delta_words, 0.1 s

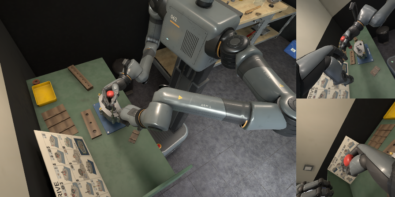R -98 660 417, 8 1 -100, -93 36 -7, 0, tips 16 40 123, 24 50 124, 6 51 123, -14 61 121. L 2 642 325, -1 100 1, 79 1 -62, 58, tips 16 -9 124, 27 -84 125, 6 -84 125, -13 -40 67. Base. Camera 1807, 8 82 57, 99 -10 0

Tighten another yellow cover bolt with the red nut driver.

R left 1 tipnear 1 cw 1 tipleft 1t500499500i500501500m500501500r500501500 L left 1 away 1 open 1t500500500i501500500m500500500r500500500 B500500500
